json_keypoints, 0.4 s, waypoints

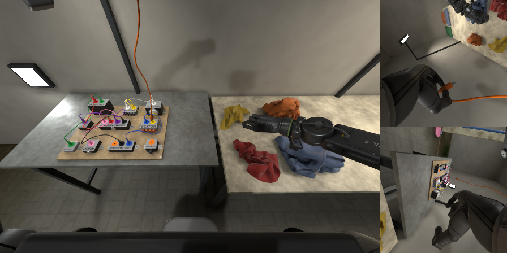R 492 -259 221, 86 13 -50, -15 99 1, 32, tips 13 9 91, 13 70 91, 5 37 62, -8 33 55, -18 33 50. L 483 90 620, 93 -2 -37, 0 100 -6, 2, tips 16 -29 90, 15 -48 91, 6 -38 53, -8 -36 47, -19 -36 42. Base. Head 0 50. Camera 130 -1 621, 64 0 -77, 0 -100 0
{"right": {"points": [389.0, -274.4, 281.0, 495.7, -284.2, 221.1, 488.1, -233.2, 221.4], "thumb": [12.8, 9.0, 91.3], "index": [12.7, 69.7, 91.5], "middle": [5.3, 36.6, 62.0], "ring": [-8.3, 33.5, 55.5], "little": [-18.3, 33.0, 50.0]}, "left": {"points": [371.3, 92.1, 664.5, 482.6, 100.4, 619.2, 482.7, 78.9, 620.5], "thumb": [15.6, -28.7, 89.7], "index": [15.4, -48.2, 91.2], "middle": [5.7, -37.6, 52.8], "ring": [-8.2, -36.1, 46.6], "little": [-18.6, -35.5, 42.3]}, "base": [0.0, 0.0, 0.000], "head": [0.001, 0.873]}

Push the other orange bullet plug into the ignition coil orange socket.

{"right": {"points": [388.9, -274.3, 281.1, 495.6, -284.2, 221.2, 487.9, -233.0, 221.5], "thumb": [12.5, 8.9, 91.8], "index": [12.4, 70.2, 91.8], "middle": [5.3, 36.6, 62.1], "little": [-18.1, 33.1, 50.1]}, "left": {"points": [371.3, 92.0, 664.4, 482.6, 99.5, 619.2, 482.7, 79.6, 620.4], "thumb": [16.2, -34.8, 86.8], "index": [16.5, -42.0, 87.7], "middle": [5.7, -37.1, 53.5], "ring": [-8.3, -35.8, 46.8], "little": [-18.3, -35.5, 42.3]}, "base": [0.0, 0.1, 0.000], "head": [-0.002, 0.874]}
